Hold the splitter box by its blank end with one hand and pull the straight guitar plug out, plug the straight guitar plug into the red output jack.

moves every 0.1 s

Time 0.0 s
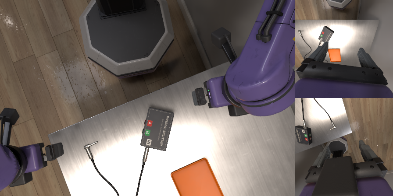C586 R435666223500600500402500481094e419581300 L537649255500600500598500519094e563581334

hold
R502501500 L499502500500498501500
R504503499500501499460 L497504500500494502500
R510507498501502498460 L494510501500487505500
R515511497502503497462 L491515501500479508500
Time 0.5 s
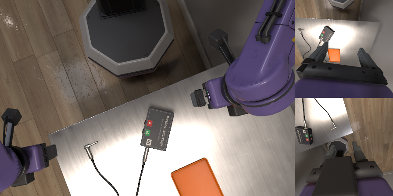C586 R437667223501600500402501482039e419581299 L536650255497600500597502526094e563581334

R522515496502504495500 L488522501500471511500
R527518496503505494500 L485527501500464513500
R531521495503506493500 L483530501500460515500
R533522495503507493500 L482531501500457516500e503500504
R534523494503507492500 L481532501500456517500
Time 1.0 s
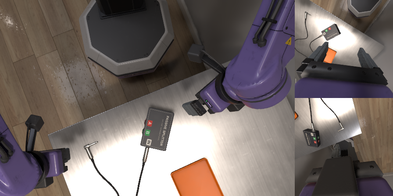C586 R447675221509600504401509489026e422585294 L530660256481598495572517567094e563581335

R534523495503507492500 L482532500500455517500
R535523494503507492500 L482533500500455517500
R534523494503507492500 L483532499500455517500
R534523494503507492500 L483532499500455517500
R534523494503507492500 L484532499500455517500
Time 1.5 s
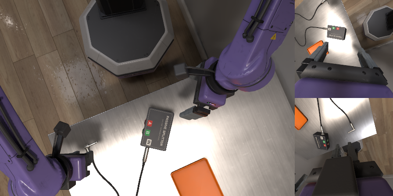C586 R460683219519598507402519499026e425591287 L523673256467592480519527594094e562580336

R534522494503507492500 L484532499500455517500
R534522494503507492500 L485532499500456517500
R534522494503507493500 L485532499500456516500
R533523494503507493500 L486532499500456516500
R534523494503506493500 L487532499500455516500
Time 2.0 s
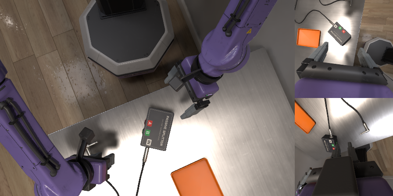C586 R472692216529595509404528508026e428599281 L518685255465585460459524588094e558579334

R534523494503507492500 L487532499500455516500
R534522494503507492500 L488532500500455517500
R534522494503507492500 L488533500500455516500e502517469
R532521493502506492500 L489531501500457516500e503521466
R529519494502506493500 L490529501500461514500e501522466
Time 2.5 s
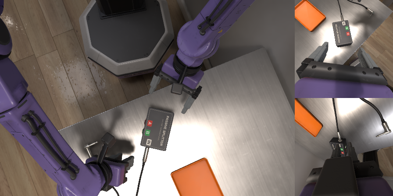C586 R485700214538592509409537517026e431608275 L513697255476579443414509550094e557584324

R524516495502505494500 L492524501500468512500e501520471
R518512496 L494518501499476509500
R512508498501502497500 L496511501499484506500
hold
R503501500500501499500
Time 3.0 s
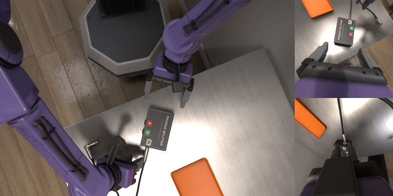C586 R491704212543590510411540522026e433614273 L511703255484576438403500525094e557590316

hold
L500500500
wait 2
R501503500 L500503498
R503507500 L499507496
R505516501 L498514491
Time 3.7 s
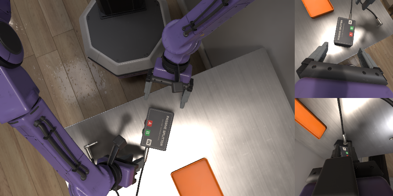C586 R491705212543590509411541522026e433615273 L511704254484576437403500524094e558591315

R509525501 L498523486
R511532501 L497528482501501500500
R513535501500501500500 L497531480
R512533501 L496529481
R512529502 L496526483
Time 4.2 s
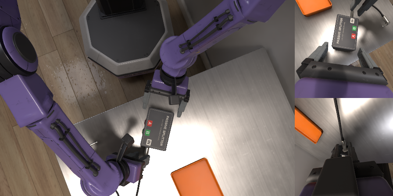C586 R495716213543590509411541523026e436622271 L510714248484577438403500525094e557600306

R510523503 L496520486
R508517502499500500500 L497515489
R505511501 L498509492
R503506501 L499505496
hold
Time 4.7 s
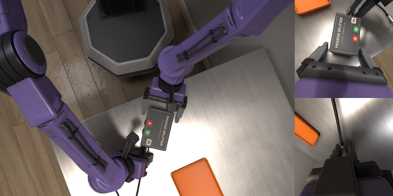C586 R498722213543590509411541522026e439627270 L509719244484577438403500525094e556606302

hold
hold
L500500500500500500460
L500500500500500500460
L500500500500500500460
L500500500500500500490
L500500500500500500490
L500500500500500500490
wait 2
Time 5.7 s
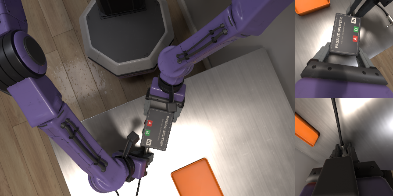C586 R498722213543590508411541522026e439628270 L509719244484577438403500525080e556606301

hold
hold
R500500500500500500474
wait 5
R499500497
R498500494
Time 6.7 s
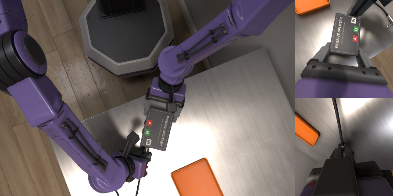C586 R498722213543590509412541523012e439628270 L509719244484577438403500525080e556606301

R497500490499500500500 L500500500501500500500
R496500485
R495500483498501501500 L501500502502501499500
R495500481
R494500482
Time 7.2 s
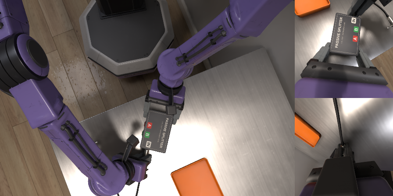C586 R498722211544589510411541522012e439631269 L508719242484577439403500525080e555605301

R494500481
R495499484
R494499481498501500500 L501502507501501500500
R493499478 L501502508500501500500e500499501
R493499478 Le499497501
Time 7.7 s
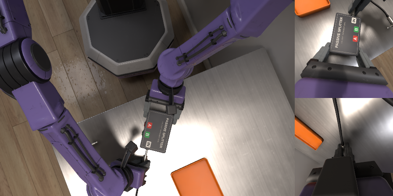C586 R496722206543590508411541523012e439635269 L509719243484577438403500525080e556606301

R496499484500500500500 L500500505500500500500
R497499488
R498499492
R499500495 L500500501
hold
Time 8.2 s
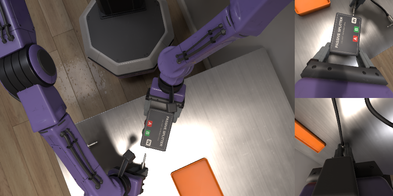C586 R495722201543590508411541523012e439643268 L509719244484577438403500525080e555605301

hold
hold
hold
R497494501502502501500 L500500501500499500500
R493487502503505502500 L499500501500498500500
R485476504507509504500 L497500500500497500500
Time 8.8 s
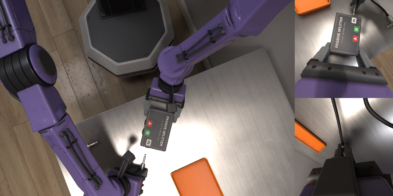C586 R494721201543590509412540524012e438642268 L509719244484577438403500525080e555605301

R479466506509514506500 L496500500500495500500
R475460509512517508500 L494500499500495500500
R473458512514520509500 L493500498500494500500
R473461515515521510500 L493500498500494500500
R474465518515521510500 L493500497500494500500
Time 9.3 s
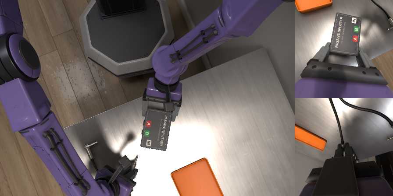C586 R486708204537592513416527547012e435626269 L507719244489577437402500518080e551605300

R476471520515521511500 L493500497500494500500
R477475522515521511500 L494500497499494500500
R479482523515521511500 L494500497499494500500
R481487525514521511500 L494500497499494500500
R483494526514521512500 L493500498499494500500
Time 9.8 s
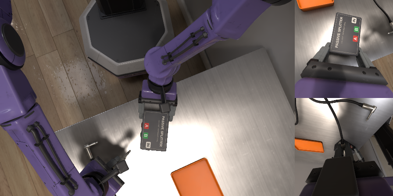C586 R478699213529593521430506571012e434614273 L505719243494577437400500510080e546605299

R485500527513522512500 L493500497499493500500
R487507527513521512500 L493500497500493500500
R488513527513521512500 L493500497500493500500
R491521526513521513500 L493500498499494500500
R493527525513521513500 L493500498499494500500
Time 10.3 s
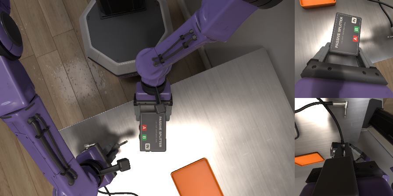C586 R473701223522593530453483587012e436610275 L503719243500577437400500501080e542605298

R496534523512521513500 L494500497499494500500
R497539522512520512500 L494500497499494500500
R499542518510519511500e515524495 L494500497499494500500
R501542515509517510500 L495500498499495500500
R502535511507513509500 L495500498499496500500
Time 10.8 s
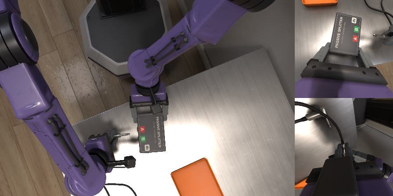C586 R472715230517591539481464591012e440617274 L501719242505577437400500493080e538606298

R502527508505510506500
R501516505 L498500498
hold
hold
hold
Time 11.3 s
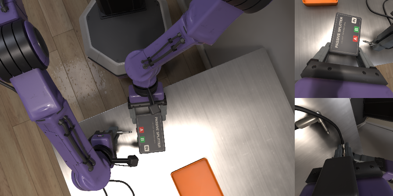C586 R473722233515590541490460591012e442622273 L500719242506577437400500491080e537606297

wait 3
R502501500
R504501501500501501500
R507501501
R509501502
R511501502e499503499
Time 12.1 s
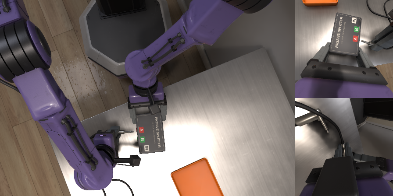C586 R475722233515590541491460591012e443622273 L500719242506577437400500491080e537606297

R512501502500501500500e498504498 Le496499501
R512500501
R511499501
L498500499
hold
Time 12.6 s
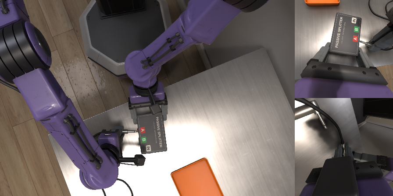C586 R477722233514590541493460591012e443623273 L501719242508577437401500488080e537606298

R507500501 L496500499500502500500
hold
hold
hold
R503500501
R500500501
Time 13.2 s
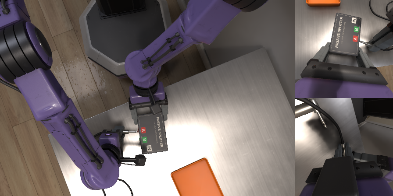C586 R478722233514590541493460591012e443624273 L501719241508577437401501488080e536606298

R495499500500499501500
R491499500500498503500
R488498499500496508500e503501501
R488498499499494512500e504503501
R490498499499494513500e504504501
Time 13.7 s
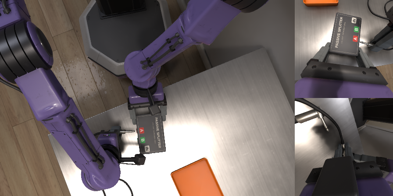C586 R474722233506591541492459591012e443623273 L500719241507577437401500490080e536606298

R492498499499494512500e505505501
R495498499499496508500e504503501
hold
R498499500
R499500500500500501500
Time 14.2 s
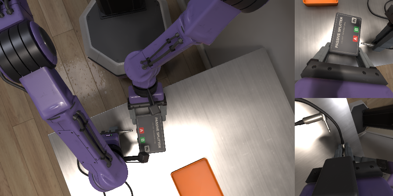C586 R473721233496591540492459591012e445624273 L500719241507577437401500490080e536606298

hold
hold
hold
R501500500500499501500
R503500500e500504498
R507499500e500505498
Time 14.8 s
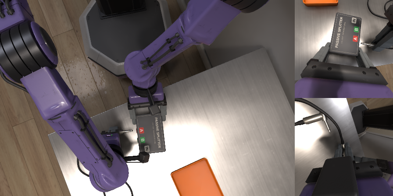C586 R473721232495591540492459591012e445625273 L500719241507577437401500490080e536606298

R510499499500499501500e498507497
R512499500
R513500501
R515500501
R517500502 L499500500500501500500
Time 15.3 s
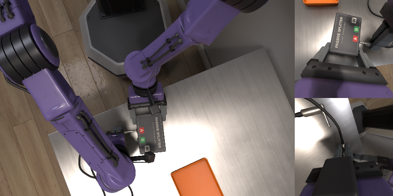C586 R476721232493591540491459591012e445627273 L500719241507577437401500489080e536606298

R520501503500500499500 L498500500500502501500
R518501502 L499500500500503501500
R519501503500501499500
R518501502500501499500
R520501503 L496500500499504501500
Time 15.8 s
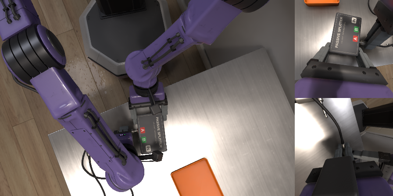C586 R481721233493591540491459591012e448630273 L501719241507577437401500489080e537606298

R521500503 L495500499499505502500
hold
hold
R504500501e496499498 L494500499500503501500
R498500500500501499500e492497496 L494500500500502500500
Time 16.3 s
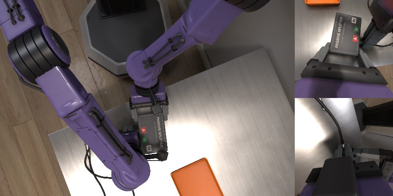C586 R484721233493591540491459591012e449632274 L501719241507577437401500489080e537606298

R494500500 L494500500500501500500
R492500499
R492500499500500500500
R494500499 L498500500500500500500
L500500500
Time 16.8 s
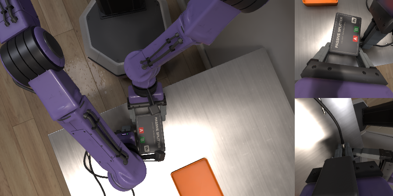C586 R483721233494591541491459591012e446630273 L500719241506577437400500490080e536606298

hold
hold
hold
R499500500500500500514
L501500500500499500514
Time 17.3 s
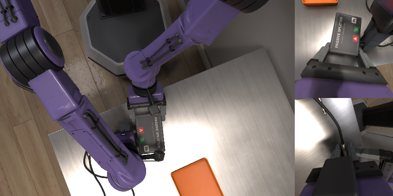C586 R482721233494591540491459591026e446630273 L500719241506577437400500490081e536606298

R501500501
hold
R501500501
L500499501
R500497499 L500497502
R500494497 L499494505
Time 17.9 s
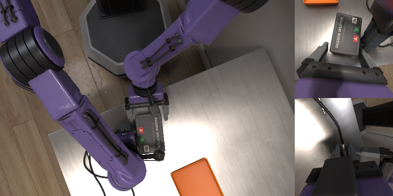C586 R483721233494591540491459591026e446630273 L500719241507577437401500489094e536606298

R501486494 L499489509
R501479492 L499482513
R502469491 L498473515
R502461490 L498465516
R502452492 L498456514e507467528
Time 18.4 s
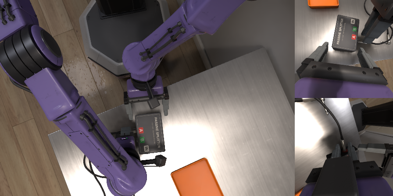C586 R483713230494591540491459591026e446628273 L499712246507577437401500489094e538600302

R501447493 L499450511e509464533
R501446495 L499448508
R500450497 L499451506
R500460499 L499460504
R500470499 L499470502
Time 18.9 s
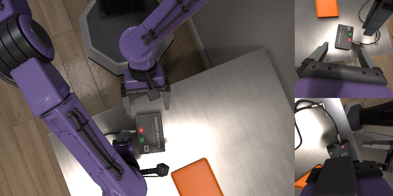C586 R483694228494591540491459591026e444620275 L499694249507577436401500489094e542588313

R500482499 L500482501
L500491500
hold
hold
hold
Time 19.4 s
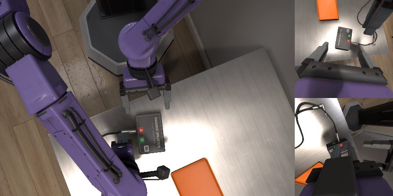C586 R483690228494591540491459591026e444619275 L499689249507577437401500490094e544586316

hold
hold
hold
hold
hold
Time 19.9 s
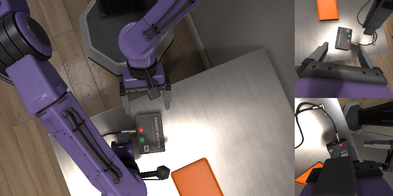C586 R483690228494591540491459591026e444619275 L499689249507577437401500489094e544586316

hold
hold
hold
hold
hold
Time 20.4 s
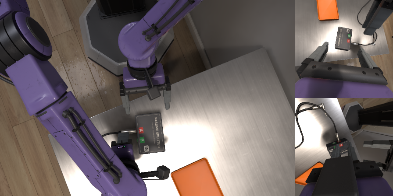C586 R483690228494591540491459591026e444619275 L499689249507577437401500489094e544586316

done
